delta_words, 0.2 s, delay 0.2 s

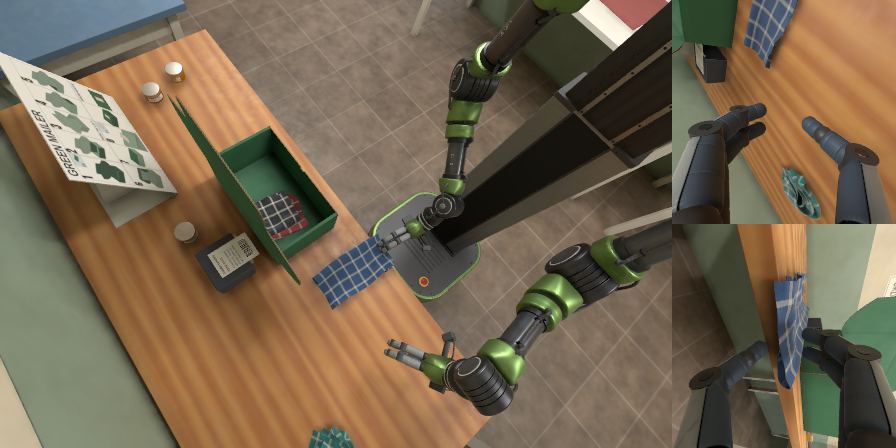R 261 935 246, -84 21 -50, -18 -98 -11, 37, tips 0 -27 145, 12 28 146, -12 28 146. L 247 801 -51, -61 74 28, 67 67 -31, 39, tips 0 29 146, 12 -27 147, -12 -28 147. Base. Camera 934, 11 94 32, 99 -12 0

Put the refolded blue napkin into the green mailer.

R up 3 away 1 close 13t500507500i500493500m500493500 L right 0 close 1t500500500i500500500m500500500 B500500500
